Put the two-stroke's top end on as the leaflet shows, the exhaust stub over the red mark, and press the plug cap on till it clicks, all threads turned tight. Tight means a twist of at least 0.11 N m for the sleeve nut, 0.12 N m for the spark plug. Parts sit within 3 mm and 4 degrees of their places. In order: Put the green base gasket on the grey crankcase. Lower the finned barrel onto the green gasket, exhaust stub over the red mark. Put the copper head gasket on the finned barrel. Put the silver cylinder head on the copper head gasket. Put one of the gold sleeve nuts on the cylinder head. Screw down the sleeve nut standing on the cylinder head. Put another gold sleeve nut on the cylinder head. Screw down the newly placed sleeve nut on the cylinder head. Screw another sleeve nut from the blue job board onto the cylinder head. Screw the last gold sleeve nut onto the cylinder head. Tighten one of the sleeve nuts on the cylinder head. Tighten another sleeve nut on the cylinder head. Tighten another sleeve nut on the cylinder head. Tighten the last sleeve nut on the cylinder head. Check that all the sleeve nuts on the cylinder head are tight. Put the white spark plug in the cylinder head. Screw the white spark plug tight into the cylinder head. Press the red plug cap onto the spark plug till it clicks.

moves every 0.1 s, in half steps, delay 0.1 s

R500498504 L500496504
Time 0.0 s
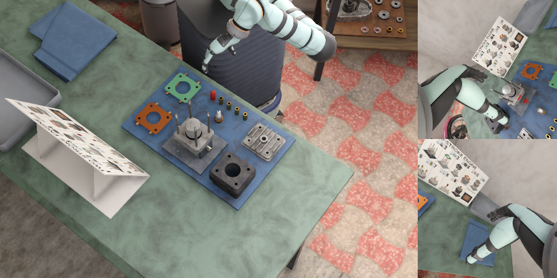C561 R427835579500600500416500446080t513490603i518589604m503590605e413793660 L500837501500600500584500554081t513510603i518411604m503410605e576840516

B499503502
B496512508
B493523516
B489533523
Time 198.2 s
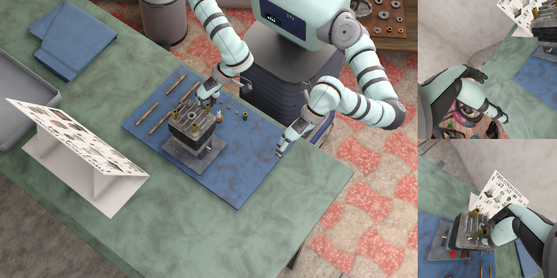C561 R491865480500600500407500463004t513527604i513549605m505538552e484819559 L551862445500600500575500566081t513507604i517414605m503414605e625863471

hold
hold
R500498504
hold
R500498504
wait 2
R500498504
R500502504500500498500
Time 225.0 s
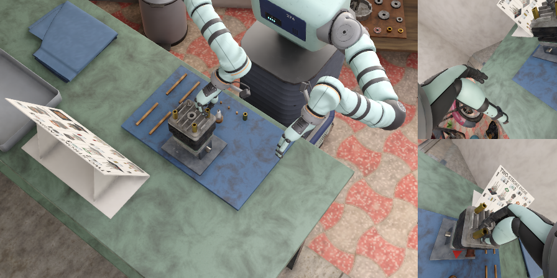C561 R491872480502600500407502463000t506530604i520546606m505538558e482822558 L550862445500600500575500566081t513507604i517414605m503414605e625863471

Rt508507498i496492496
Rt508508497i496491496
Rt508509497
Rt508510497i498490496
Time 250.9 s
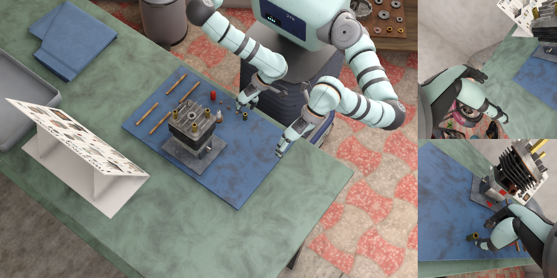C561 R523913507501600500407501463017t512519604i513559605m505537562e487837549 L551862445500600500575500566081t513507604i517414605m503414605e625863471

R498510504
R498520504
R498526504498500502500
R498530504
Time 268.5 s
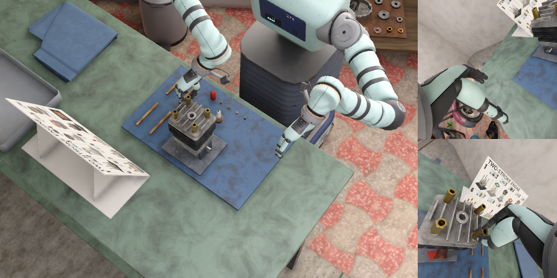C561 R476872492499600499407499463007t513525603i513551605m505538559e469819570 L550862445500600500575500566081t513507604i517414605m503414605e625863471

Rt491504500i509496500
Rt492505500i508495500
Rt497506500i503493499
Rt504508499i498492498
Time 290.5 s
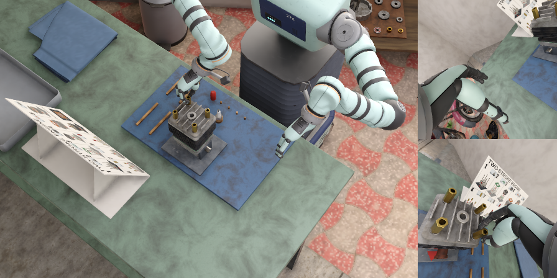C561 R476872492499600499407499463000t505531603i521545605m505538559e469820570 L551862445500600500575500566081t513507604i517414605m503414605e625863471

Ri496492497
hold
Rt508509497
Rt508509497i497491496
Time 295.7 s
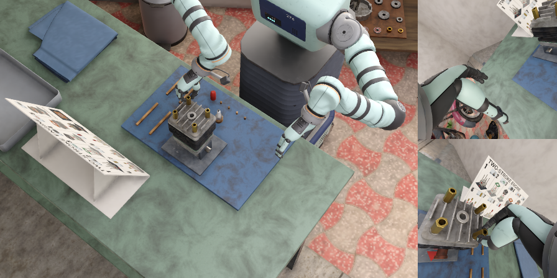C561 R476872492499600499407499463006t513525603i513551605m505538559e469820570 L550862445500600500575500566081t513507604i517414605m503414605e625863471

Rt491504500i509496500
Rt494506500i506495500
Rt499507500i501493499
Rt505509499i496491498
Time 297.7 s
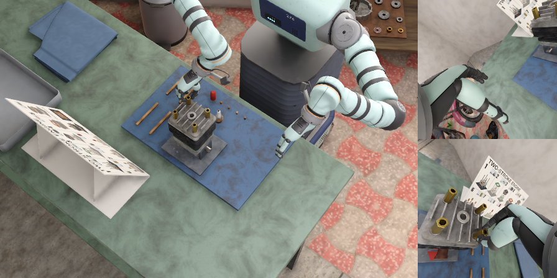C561 R476872492499600499407499463007t512525603i514551605m505538559e469820570 L550862445500600500575500566081t513507604i517414605m503414605e625863471

Rt492505500i508495500
Rt497506500i503494499
Rt503508499i497492498
Rt508510498i495490497
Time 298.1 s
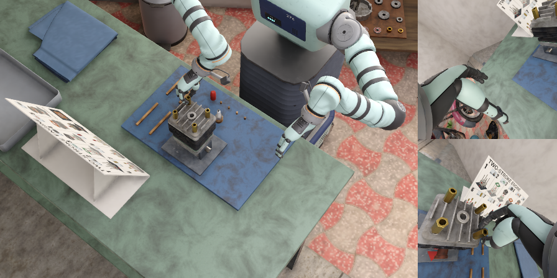C561 R476872492499600499407499463001t503529603i523547605m505538559e469820570 L551862445500600500575500566081t513507604i517414605m503414605e625863471

Rt509508499i495492498
hold
Rt509508498i497493497
Ri497492496
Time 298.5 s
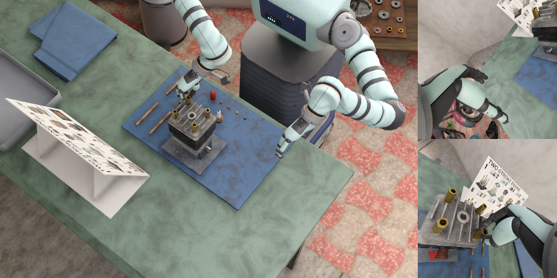C561 R476872492499600499407499463001t506529604i520546606m505538559e469820570 L551862445500600500575500566081t513507604i517414605m503414605e625863471

Rt508509497
Rt508510497i497491496
Rt507511496
hold
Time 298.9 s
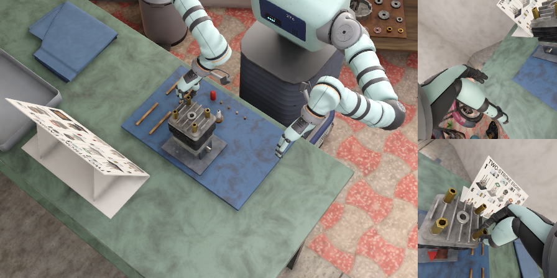C561 R476872492499600499407499463003t510528604i516548606m505538559e469820570 L550862445500600500575500566081t513507604i517414605m503414605e625863471

hold
Rt502502499i498498499
Rt501499499i498501499
Rt502497499i499502499
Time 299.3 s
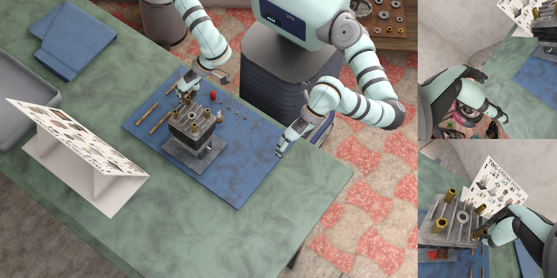C561 R476872492499600499407499463004t512527604i514550606m505538559e469820570 L550862445500600500575500566081t513507604i517414605m503414605e625863471

R500498504t500498499i501501499
Rt496500500i505500500
Rt492503500i508497500
Rt490505500i508495500
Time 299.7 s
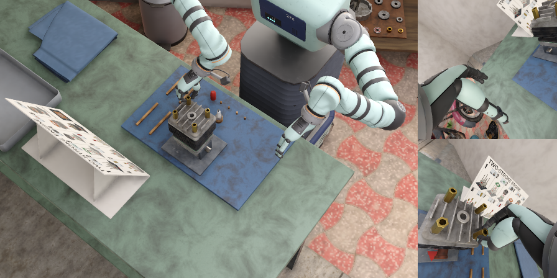C561 R476872492499600499407499463007t512525603i515551605m505538559e469820570 L550862445500600500575500566081t513507604i517414605m503414605e625863471

Rt494506500i504494499
Rt501507499i500493498
Rt507509499i496491498
Rt509510498i495490497
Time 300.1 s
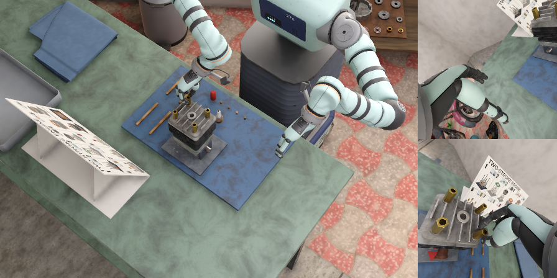C561 R476872492499600499407499463000t504530603i522545604m505538559e469820570 L551862445500600500575500566081t513507604i517414605m503414605e625863471

Rt509507499i496492498
hold
Rt509508498i497492497
Ri496492496
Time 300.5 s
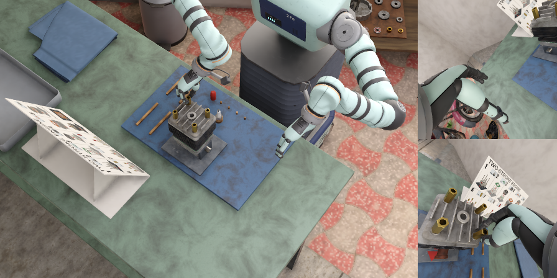C561 R476872492499600499407499463001t506529604i520546606m505538559e469820570 L551862445500600500575500566081t513507604i517414605m503414605e625863471

Rt508510497
Rt508511496
Ri498490496
Ri499489496
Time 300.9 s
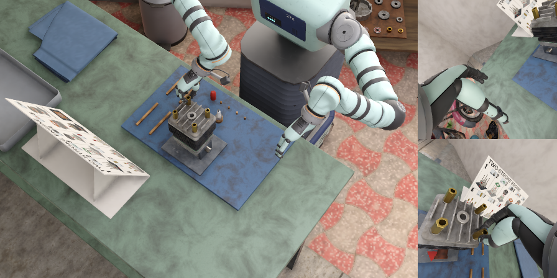C561 R476872492499600499407499463003t510528604i516548606m505538559e469820570 L550862445500600500575500566081t513507604i517414605m503414605e625863471

hold
Rt501501499i499499499
Rt501497499i499502499
Rt500497499i500502499
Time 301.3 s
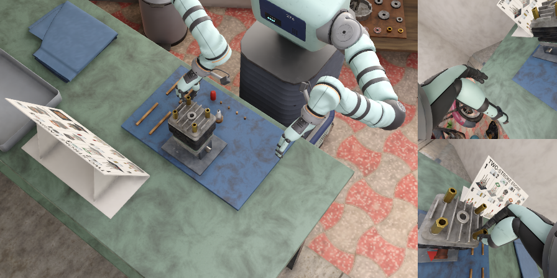C561 R476872492499600499407499463005t513527604i513550606m505538559e469820570 L550862445500600500575500566081t513507604i517414605m503414605e625863471

Rt497499499i503501499
Rt493502500i507498500
Rt491504500i509496500
Rt493506500i507494500
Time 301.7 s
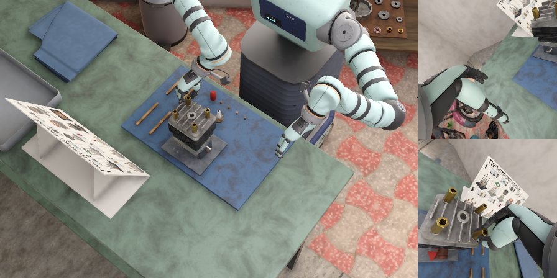C561 R476872492499600499407499463007t510525603i516551605m505538559e469820570 L550862445500600500575500566081t513507604i517414605m503414605e625863471

Rt498506500i502493499
Rt504509499i497492498
Rt508510498i495490497
Rt509507499i495492498
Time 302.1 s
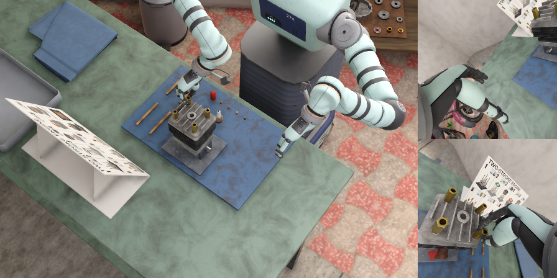C561 R476872492499600499407499463000t504530604i522545605m505538559e469820570 L551862445500600500575500566081t513507604i517414605m503414605e625863471

hold
Ri497493497
Rt508508498
hold
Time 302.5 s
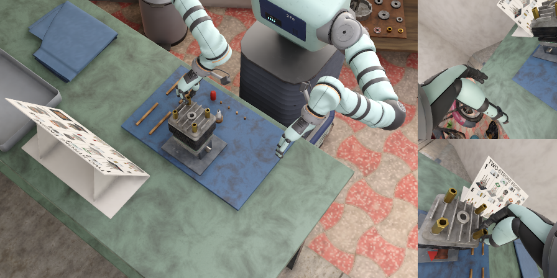C561 R476872492499600499407499463001t507528604i519546606m505538559e469820570 L551862445500600500575500566081t513507604i517414605m503414605e625863471

hold
hold
Ri498491496
hold
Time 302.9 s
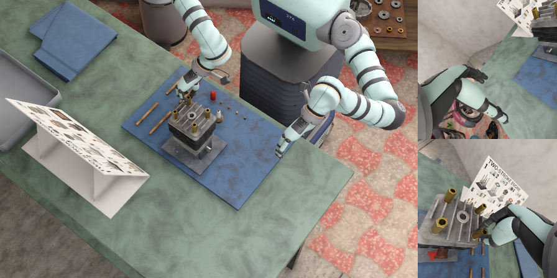C561 R476872492499600499407499463002t508528604i519547606m505538559e469820570 L550862445500600500575500566081t513507604i517414605m503414605e625863471

Rt504511497i498490496
Rt501506498i500495498
Rt497501499i502500499
Rt497499499i502501499
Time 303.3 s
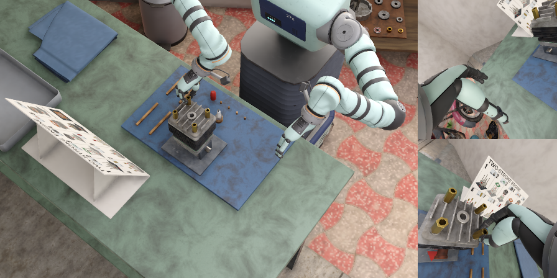C561 R476872492499600499407499463002t508528604i519547606m505538559e469820570 L551862445500600500575500566081t513507604i517414605m503414605e625863471

Rt499499499i500502499
Rt503498499i497502499
Rt506497500i495503500
Rt506498500i494502500
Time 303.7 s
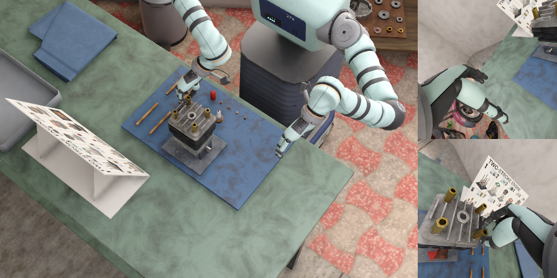C561 R476872492499600499407499463004t506527603i519549605m505538559e469820570 L550862445500600500575500566081t513507604i517414605m503414605e625863471

Rt500501500i500500501
Rt502501501i498501501m500499503
Rt502501501
Rt503497501i497504500m500499503 Lt500497500i500504500m500503500
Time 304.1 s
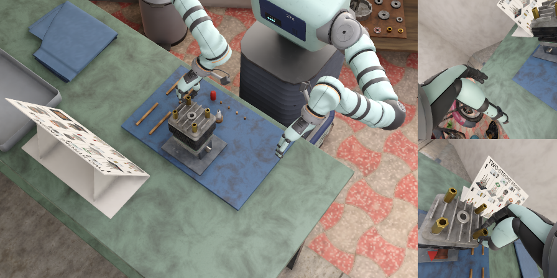C561 R476872492499600499407499463007t511525604i515552606m505537561e469820570 L551862445500600500575500566081t513507604i517414605m503414605e625863471

R500484504t502493501i498508500 Lt500492500i500509500m500508500
R500466504t501493500 Lt500488500i500513500m500512500
R502450506t500496500i499504500 Lt500489500i500512500m500512500
R508440510 Lt500489500i500513500m500512500
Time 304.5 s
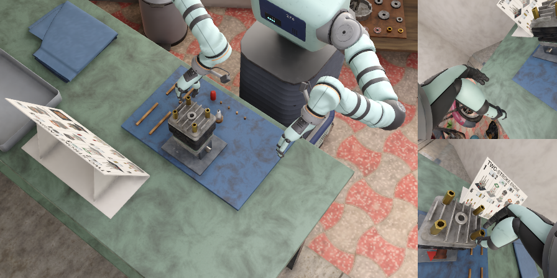C561 R476868492499600499407499463016t513519605i513559606m505537563e470817571 L550862445500600500575500566061t513498605i517425605m503424605e625863471

R528448528 Lt500488500i500512500m500512500
R552466548 Lt500488500i500511500m500512500
R568482560 Lt500490500i500505500m500505500
R576498566e504484514 Lt500497500i500503500m500505500
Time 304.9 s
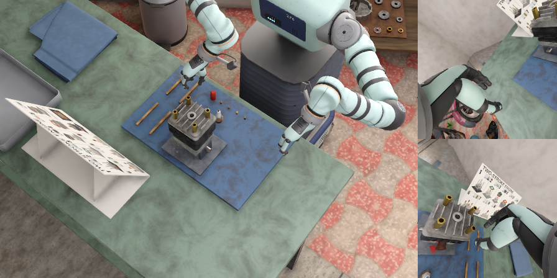C561 R485859499499600499407499463017t513519605i512560606m505537563e473810576 L551862445500600500575500566033t513484605i517439605m503438605e625863471

R574520564 Lt500497500
R568542556 Lt500495499i500505500
R548568536 Lt500499500i500501500
R524590514 L498496502500498500500
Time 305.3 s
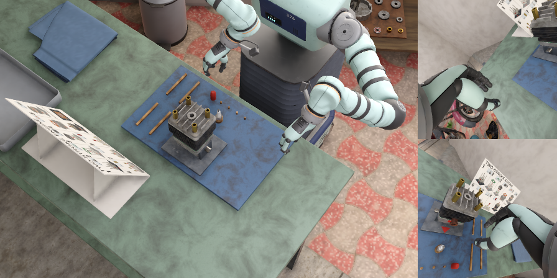C561 R499863510499600499407498463017t513519605i512559606m505537563e473809577 L551862445500600500575500566026t513480605i517442605m503441605e625863471

R508600496 L486496506500494500500t500501500
R498600488 L472494512498490500500
R494596486500500498500 L452492520498482500500e454490490
R492594488 L434490528500474500500e434482488
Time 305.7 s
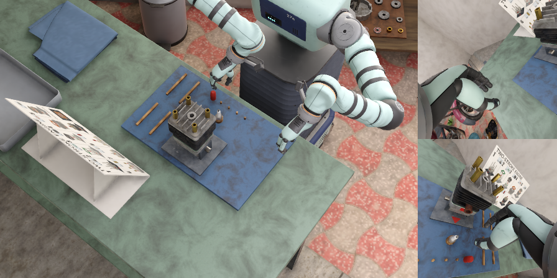C561 R502888509499600500407499463017t513519605i512560606m505537563e472822566 L546861446500600500571500571026t513480604i517442605m503441605e620861469

R492582490500500498500 L420490532500468500500
R494566492 L414490532500466500500
R498546494 L414488534500466502500
R500528498 L414490534498466502500
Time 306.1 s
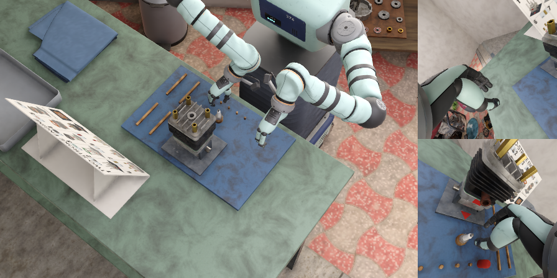C561 R500904507500600500407500463017t513519605i512560606m505537563e471830561 L531860451501600500554499584026t513480604i517442605m503441605e607854468

R500512502 L414490534498466502500e402464517
L412490534500466502500e396464527
Re494510500 L412494534500466500500e400468535
L414498534500466500500e396468545
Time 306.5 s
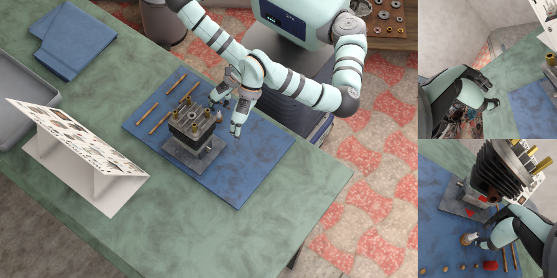C561 R500908506500600500407500463017t513519605i512560606m505537563e471833559 L511859458501600500530500595026t513480604i517442605m503441605e586844472

R500498502 L414506532500466502500e400480551
L418508530498466502500e404492559
L430514528498470502500
L444514524500476502500
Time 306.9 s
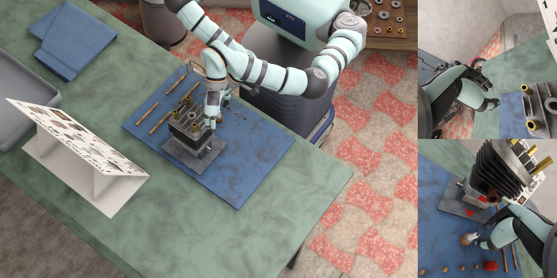C561 R500909506500600500407500463017t513519605i512560606m505537563e471834559 L492860464501600500503500600026t513480604i517442605m503441605e564838484

L460512516500484502500
L476508510500490502500
L492504506
L500500504500498500500
